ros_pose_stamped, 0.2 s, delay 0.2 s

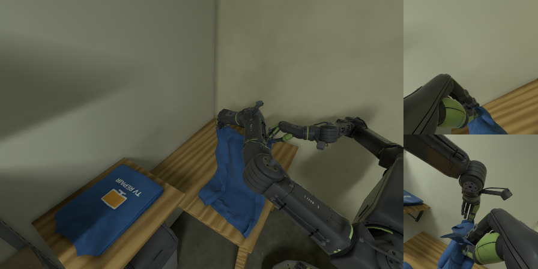R 487 -41 1198, 56 38 -74, 72 23 66, 1, tips 14 37 125, 21 52 126, 4 54 126, -12 47 122, -28 49 109. L 713 15 1198, 41 -16 -90, -90 -22 -38, 0, tips 14 -40 125, 22 -52 126, 5 -50 125, -13 -47 121, -28 -49 109. Base. Camera 177 622 1745, 60 -52 -60, -66 -75 -2
right_pose: {position: {x: 0.4871, y: -0.0411, z: 1.1977}, orientation: {x: 0.524, y: 0.772, z: 0.335, w: 0.133}}
right_gripper: {position: 0.0011}
right_thumb: {thumb_x: 0.0140, thumb_y: 0.0367, thumb_z: 0.1254}
right_index: {index_x: 0.0212, index_y: 0.0517, index_z: 0.1261}
right_middle: {middle_x: 0.0039, middle_y: 0.0538, middle_z: 0.1260}
right_ring: {ring_x: -0.0124, ring_y: 0.0473, ring_z: 0.1220}
right_little: {little_x: -0.0280, little_y: 0.0492, little_z: 0.1095}
left_pose: {position: {x: 0.7126, y: 0.0155, z: 1.1981}, orientation: {x: -0.751, y: 0.619, z: -0.217, w: 0.071}}
left_gripper: {position: 0.0000}
left_thumb: {thumb_x: 0.0143, thumb_y: -0.0404, thumb_z: 0.1249}
left_index: {index_x: 0.0224, index_y: -0.0518, index_z: 0.1261}
left_middle: {middle_x: 0.0047, middle_y: -0.0496, middle_z: 0.1250}
left_ring: {ring_x: -0.0128, ring_y: -0.0467, ring_z: 0.1212}
left_little: {little_x: -0.0278, little_y: -0.0491, little_z: 0.1095}
base: {forward: 0.0000, left: 0.0000, turn_left: 0.000}

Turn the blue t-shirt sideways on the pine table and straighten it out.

right_pose: {position: {x: 0.4995, y: -0.0744, z: 1.1638}, orientation: {x: 0.538, y: 0.766, z: 0.325, w: 0.134}}
right_gripper: {position: 0.0000}
right_thumb: {thumb_x: 0.0184, thumb_y: 0.0714, thumb_z: 0.1089}
right_index: {index_x: 0.0193, index_y: 0.0319, index_z: 0.1171}
right_middle: {middle_x: 0.0047, middle_y: 0.0436, middle_z: 0.1208}
right_ring: {ring_x: -0.0124, ring_y: 0.0479, ring_z: 0.1219}
right_little: {little_x: -0.0277, little_y: 0.0496, little_z: 0.1095}
left_pose: {position: {x: 0.7246, y: -0.0191, z: 1.1633}, orientation: {x: -0.746, y: 0.617, z: -0.241, w: 0.072}}
left_thumb: {thumb_x: 0.0192, thumb_y: -0.0726, thumb_z: 0.1095}
left_index: {index_x: 0.0188, index_y: -0.0318, index_z: 0.1174}
left_middle: {middle_x: 0.0049, middle_y: -0.0421, middle_z: 0.1212}
left_little: {little_x: -0.0278, little_y: -0.0490, little_z: 0.1095}
